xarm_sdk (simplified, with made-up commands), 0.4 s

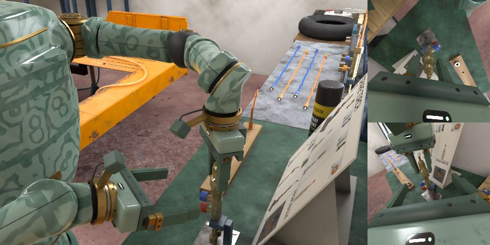R 497 -23 208, 55 79 -26, 82 -57 0, 110. L 540 73 188, -1 -1 -100, -66 75 0, 40. Base. Camera 719 -432 602, -39 78 -48, 90 44 -1
right.set_servo_cartesian([496.6, -22.5, 208.4, 179.2, -74.9, 55.9])
right.set_gripper_position(850)
left.set_servo_cartesian([539.7, 73.2, 187.5, 180.0, -0.7, -139.0])
left.set_gripper_position(313)
base.move(0.0, 0.0, 0.0)

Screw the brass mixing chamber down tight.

right.set_servo_cartesian([496.6, -22.3, 208.4, 179.1, -74.9, 55.9])
left.set_servo_cartesian([540.9, 72.9, 188.6, 179.6, -0.3, -84.5])
base.move(0.1, 0.0, 0.0)
